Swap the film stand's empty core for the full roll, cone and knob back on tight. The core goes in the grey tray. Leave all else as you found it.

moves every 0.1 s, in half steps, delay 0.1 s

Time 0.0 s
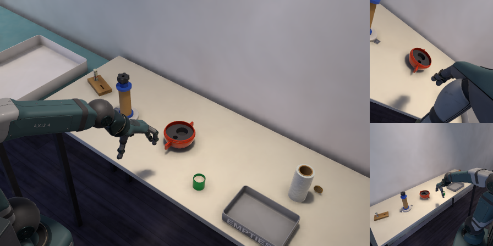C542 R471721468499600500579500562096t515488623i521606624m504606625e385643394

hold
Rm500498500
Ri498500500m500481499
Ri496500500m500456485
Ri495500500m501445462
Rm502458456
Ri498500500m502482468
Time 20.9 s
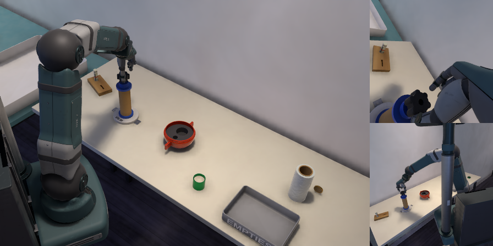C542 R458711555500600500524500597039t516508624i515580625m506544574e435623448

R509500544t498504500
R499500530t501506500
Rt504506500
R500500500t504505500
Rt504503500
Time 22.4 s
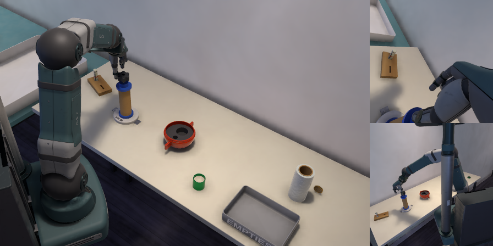C542 R450712555500600500518500598035t519512625i515580625m506544574e434622447

R532498482500508500500t497501500
R524498492500506500500t497502500
R503500486498502499500
R488500480498498499500t498503499
R488500487
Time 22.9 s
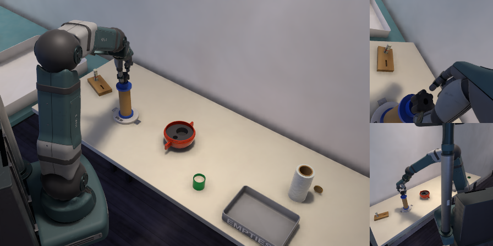C542 R453712551500600500521500598033t515513625i515580625m506544574e434621443

R495500496t500501500
R500502500500500500500
hold
hold
R506500502
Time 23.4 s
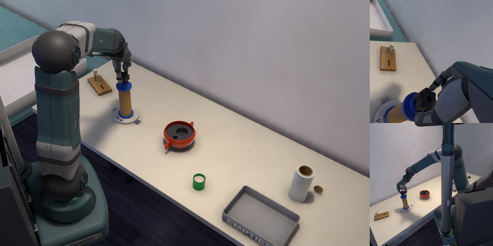C542 R453712550500600500521500598032t515514624i515580625m506544574e433621443

R510500506500502500500
R508500512
R503498514
R498498510
R495500502
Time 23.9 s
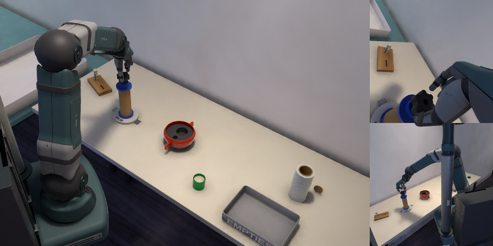C542 R454711553500600500521500598034t515513625i515580625m506544574e434622445

R494500500500498500500
R494500498
R497500492
R497500486
R499500487
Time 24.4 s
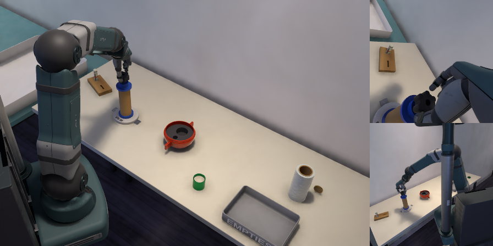C542 R452712551500600500521500598033t515514625i515580625m506544574e434621444

hold
hold
Rt500502500i500498500
Rt500505500i500495500
hold
Rt500505500i500495500
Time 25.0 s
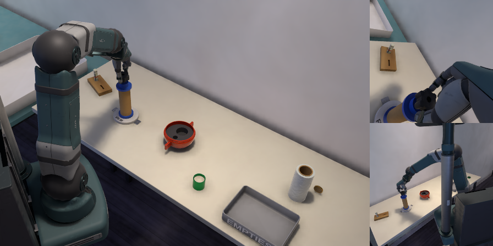C542 R452712550500600500521500598027t515518625i515576625m506544574e434621443

Rt500504500i500495500
Rt500504500
Rt500505500i500496500
Rt500505500i500496500
Rt500500499i500496500
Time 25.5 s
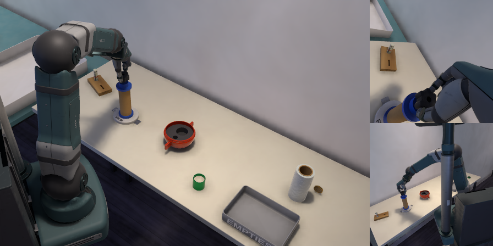C542 R452712550500600500521500598020t515523625i515571625m506544574e434621443

Rt500503499i500498500
Rt501509498i501492498m500500498
Rt502516497i502487497m500500497
Rt501518496i502484496m500500497
Ri502484496m500500497
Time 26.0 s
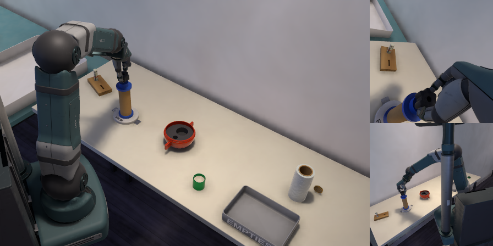C542 R452712550500600500521500598017t515525624i516569625m506544571e434621443

Ri502485496m500500497
Rt501511498i501490498m500500497
Rt501507499i500494499m500500497
Rm500500497
R500486500m500500497
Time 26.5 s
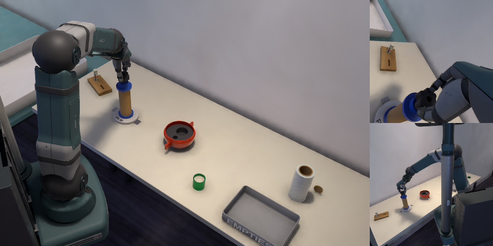C542 R452711550500600500521500598018t515524624i515569625m506544566e434621443

R501466498m500500497
R511456489500504500500
R527458474500508500500
R546486458500512500500m500501499
R562522445500516500500
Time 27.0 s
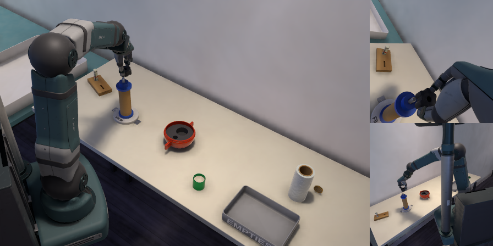C542 R458704545500600500526500597018t515524624i515570625m506544564e433620436

R570548441500518500500t501508498i502492498
R570558441500520500500
R557570451500516500500t501510498i501491498
R542584465498510499500t501512498i501489498
R525598480498506499500t501514497i501487497
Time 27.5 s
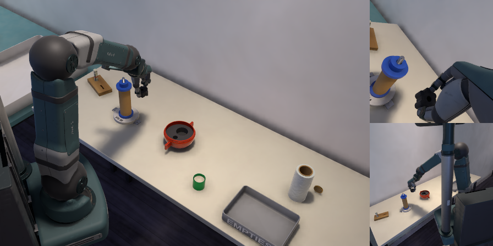C542 R472721532500600500540500592018t515524624i515569625m506545563e435620436

R512604492t501510498i501490498m500500499
R503602497
R501598498t501511497i502489497
R500586500t501513497i502487497
R500570500t501515496i502485496
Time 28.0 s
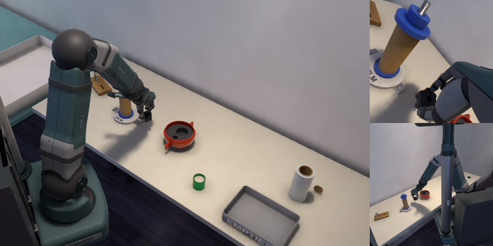C542 R474747531500600500541501591017t515525624i516569625m506545562e443626453

R501550498t501512497i501489497
R501536498t500507499i500493499
R500520500
hold
hold
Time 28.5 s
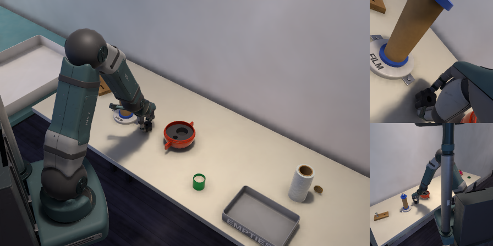C542 R474755531500600500541500591018t515524624i515569625m506545562e446629459

Rt501509498i502492498
Rt501508498
Ri501493498
R500502500
hold
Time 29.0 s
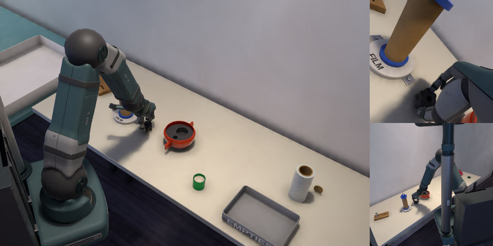C542 R474756531500600500541500591018t515524624i515569625m506545562e446629460

R500502500
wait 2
Rt501506499i501495499
Rt500501500i500499500
Rt500498500i500501500
Rt500498500i500502500
Rt500498500
hold
R500492500t500492500i500508500m500499502
R500472500t500491500i500509500m500499506
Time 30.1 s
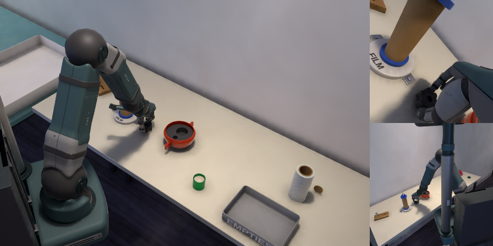C542 R474755531500600500541500591024t515520624i515573625m506545563e446629459

R498446499m500500507
R500420500m500500506
R500404500m500500506
R501394498500500500500
R495392502500498500500m500500503
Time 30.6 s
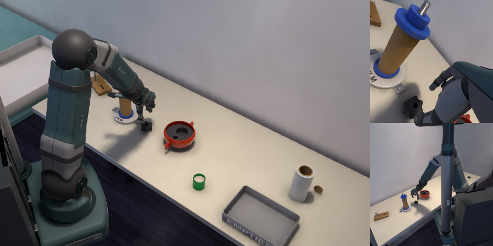C542 R474734531500600500541500591034t515513624i515580625m506544573e439622444

R481400516500494500500
R463414535500488500500
R446432552500484500500
R431448561500480500500
R425460566500480500500
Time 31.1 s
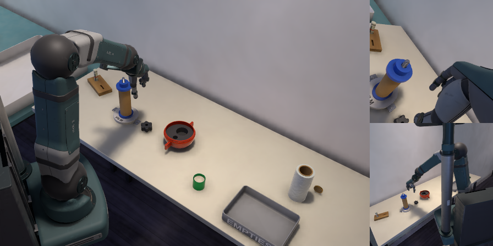C542 R463712541501600500530500595035t515513624i515581625m506544574e434620437

R430480559499482502500t500505500i500495500
R452516541499488502500
R474544522t500501500i500499500
R488548508502498501500t500505500i500496500
R496536500t500501500i500499500
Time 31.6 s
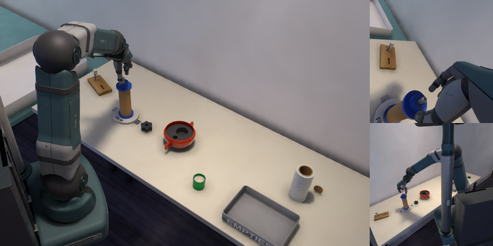C542 R453716550500600499521501598029t515516624i515577625m506544574e434622445

R498518499t501507499i501493499m500500499
Rt500501500i500499500m500500501
Rt500499500i500501500
Rt500503501i500498501
Rt500504500
Rt500505500i500496500
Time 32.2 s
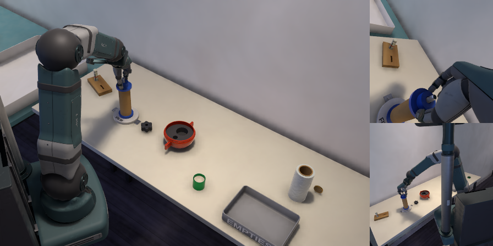C542 R452719550500600500521500598023t515521624i515573625m506544575e434622447

Rt500505500i500495500
Rt500501500
Rt500501500i500499500
Rt501508498i501493498m500500498
Rt501515496i501487496m500500497
Rt501517496i502485496m500500497
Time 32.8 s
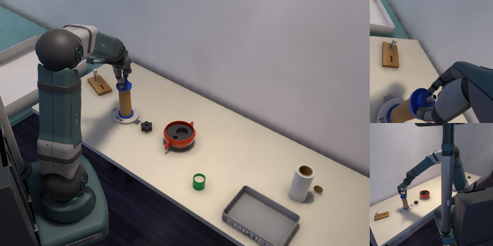C542 R452719550500600500521500598017t515524624i516569625m506544574e434622446

Rt501517496i502484496m500500497
Rm500500497
Rm500500497
Rm500500497
R500494500
